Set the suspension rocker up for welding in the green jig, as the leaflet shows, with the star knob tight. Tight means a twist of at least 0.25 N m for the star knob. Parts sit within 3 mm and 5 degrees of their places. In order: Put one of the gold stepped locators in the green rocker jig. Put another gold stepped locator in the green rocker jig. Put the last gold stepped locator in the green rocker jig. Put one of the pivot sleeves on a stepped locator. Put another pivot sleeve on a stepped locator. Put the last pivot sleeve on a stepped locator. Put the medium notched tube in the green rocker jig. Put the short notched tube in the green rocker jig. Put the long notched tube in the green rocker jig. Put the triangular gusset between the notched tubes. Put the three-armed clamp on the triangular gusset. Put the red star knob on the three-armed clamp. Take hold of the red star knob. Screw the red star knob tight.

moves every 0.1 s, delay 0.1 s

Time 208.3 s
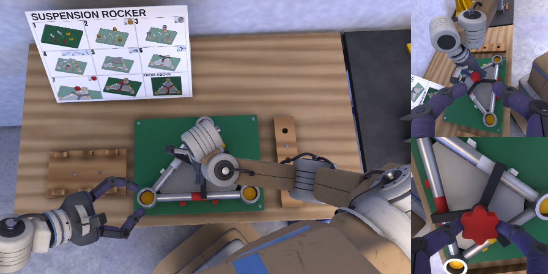C574 R499755305500600500535500594039t500473646i500528646e558706286 L466692274569563535524526406032t500525646i500476647e400666203

R501498500500553500500
R501498500500553500500
R501499500500554500500e497498502
R501499500500554500500
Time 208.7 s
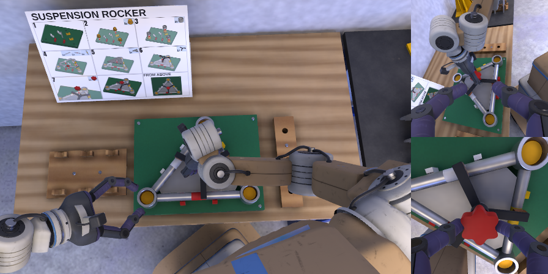C574 R499755305500600500591500541039t500472646i500528646e557705289 L466692274569563535524526406032t500525646i500476647e400666203

R501498499500555500500e498500498
R501499500500551500500
R501499500500532501500e499500498
hold
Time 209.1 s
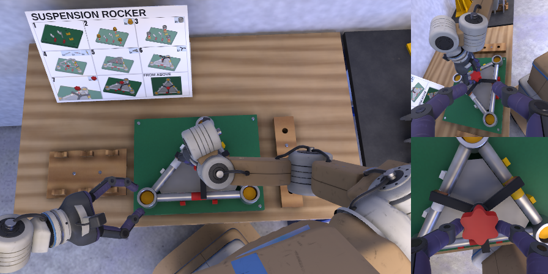C574 R499755305500600500595500469039t500473646i500528646e557705289 L466692274569563535524526406032t500525646i500476647e400666203

R501498499500503500500
hold
hold
hold
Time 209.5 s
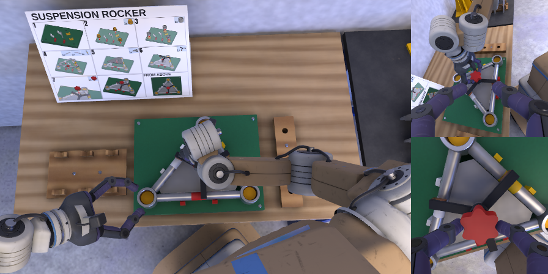C574 R499755305500600500594500466039t500472646i500528646e557705289 L466692274569563535524526406032t500525646i500476647e400666203

hold
Rt500512497i500482495
Rt500501500i500499500
Rt500498500i500502500
Rt500496500i500504500
Rt500492500i500507500
